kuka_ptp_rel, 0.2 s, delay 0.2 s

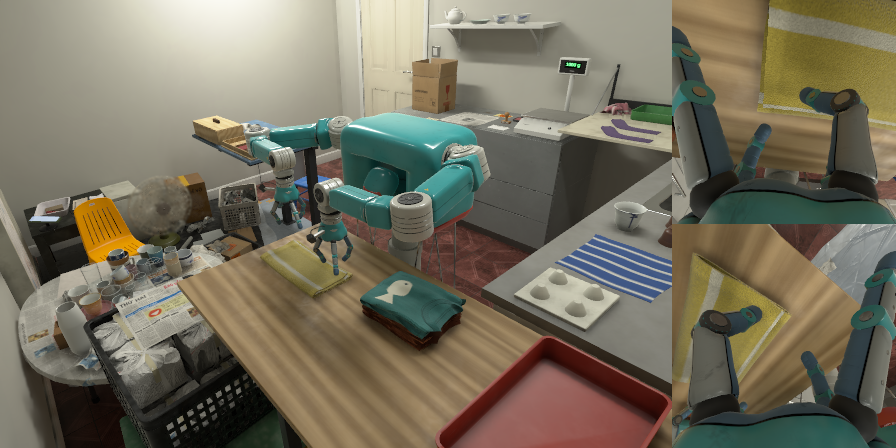R joints 70 61 -62 129 88 -93 -87, 349 -209 106, 0 -1 -100, -98 20 0, 61, tips 0 -37 124, 93 0 111, 0 37 123, -96 0 108. L joints 83 34 -76 111 -96 87 58, 370 61 76, 2 1 -100, 83 -56 2, 46, tips 0 30 123, 95 0 110, 0 -29 123, -94 0 111. Torso joints 472. Base. Camera 1005 943 760, -53 -71 -46, -78 62 -7

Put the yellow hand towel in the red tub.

R: PTP_REL {A1 0.18, A2 1.44, A3 0.84, A4 -0.09, A5 1.30, A6 -0.26, A7 1.67}
R: GRIP(61.3)
L: PTP_REL {A1 0.29, A2 -0.44, A3 -0.17, A4 -1.75, A5 0.67, A6 0.09, A7 -8.59}
L: GRIP(46.0)
